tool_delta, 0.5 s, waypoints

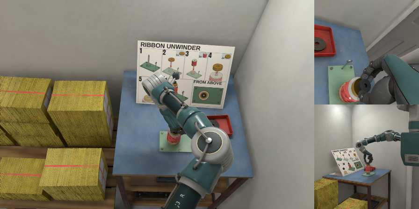R 109 864 478, 0 100 1, 78 1 -63, 22, tips 14 28 124, 24 64 124, 6 66 125, -10 43 56, -22 41 51. Base. Camera 1821, 3 83 56, 100 -4 0

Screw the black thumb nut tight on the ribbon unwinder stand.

R500501499500500475507t500496500i500503500m500504500r500500500l500500500 B500500500
